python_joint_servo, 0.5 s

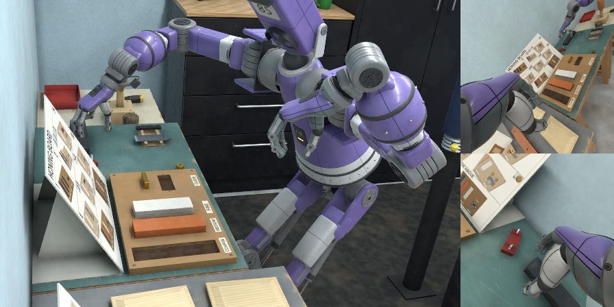R joints 126 77 -101 106 69 -51 34, 544 -356 83, 0 0 -100, 100 5 0, 70, tips 15 4 125, 24 89 126, 6 90 125, -10 40 66. L joints 112 75 -32 92 110 -106 -23, 421 382 341, 0 0 -100, -65 76 0, 30, tips 15 -24 124, 21 -69 126, 4 -69 125, -12 -70 122. Torso joints 365. Base. Camera 1130 1121 834, -53 -71 -45, -83 56 9
right.servo_j([2.197, 1.341, -1.762, 1.850, 1.212, -0.897, 0.600])
right.gripper.move(0.070)
right.move_thumb(0.015, 0.004, 0.125)
right.move_index(0.024, 0.089, 0.126)
right.move_middle(0.006, 0.090, 0.125)
right.move_ring(-0.010, 0.040, 0.066)
left.servo_j([1.962, 1.312, -0.564, 1.598, 1.913, -1.858, -0.401])
left.gripper.move(0.030)
left.move_thumb(0.015, -0.024, 0.124)
left.move_index(0.021, -0.069, 0.126)
left.move_middle(0.004, -0.069, 0.125)
left.move_ring(-0.012, -0.070, 0.122)
torso.move(0.365)
base.move(0.000, 0.000, 0.000)

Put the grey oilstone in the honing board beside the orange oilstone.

right.servo_j([2.182, 1.375, -1.812, 1.661, 1.130, -0.886, 0.762])
right.gripper.move(0.071)
right.move_ring(-0.010, 0.040, 0.065)
left.servo_j([1.955, 1.316, -0.565, 1.601, 1.914, -1.853, -0.404])
torso.move(0.366)
